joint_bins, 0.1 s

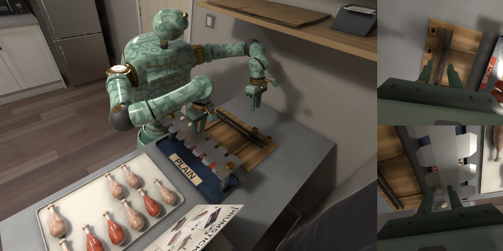R joints 105 30 -75 102 -128 128 30, 481 -101 198, -2 5 -100, -2 -100 -5, 36. L joints 119 49 -95 106 -122 104 23, 544 231 196, 26 -1 -97, -2 -100 0, 36. Torso joints 244. Base. Camera 865 -545 754, -52 52 -68, 66 75 6

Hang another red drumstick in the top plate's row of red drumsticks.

129 137 130 130 127 133 119 82 128 128 128 128 128 128 128 84 128 128 128 128
